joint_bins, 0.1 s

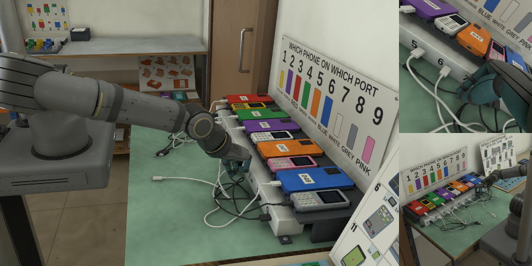R joints 89 68 74 114 105 -28 -155, 488 -124 37, 1 26 -97, 100 -1 0, 0, tips 10 33 104, 16 41 105, 6 36 60. Torso joints 564. Base. Camera 297 -776 502, 14 88 -46, 99 -15 1

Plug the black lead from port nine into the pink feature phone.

128 128 128 128 128 128 128 0 128 128 128 128 128 128 128 128 127 128 128 128 128
